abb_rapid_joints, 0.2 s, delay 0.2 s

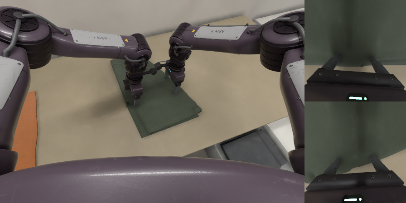R joints 92 13 -122 64 -58 18 35, 572 -95 222, -3 8 -100, 94 35 0, 94. L joints 93 10 -121 76 -70 9 87, 502 95 222, -6 16 -98, -94 -35 0, 97. Torso joints 816. Base. Head 0 60. Camera 125 0 829, 49 0 -87, 0 -100 0
T_ROB_R: MoveAbsJ [91.5,13.1,-122.3,64.5,-58.0,18.3,34.8], vmax, fine, tool0;
T_ROB_R: g_MoveTo 94.3;
T_ROB_L: MoveAbsJ [92.5,9.7,-121.4,75.9,-70.2,8.9,86.9], vmax, fine, tool0;
T_ROB_L: g_MoveTo 97.1;
Set_torso [815.9];
Set_base [0.0,0.0,0.0];
Set_head [0.0,60.1];

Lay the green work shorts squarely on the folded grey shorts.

T_ROB_R: MoveAbsJ [91.3,13.1,-122.3,64.3,-57.9,18.3,34.7], vmax, fine, tool0;
T_ROB_L: MoveAbsJ [92.3,9.5,-121.5,75.5,-70.2,9.0,86.8], vmax, fine, tool0;
T_ROB_L: g_MoveTo 98.1;
Set_base [0.0,0.2,0.0];
Set_head [-0.1,60.2];
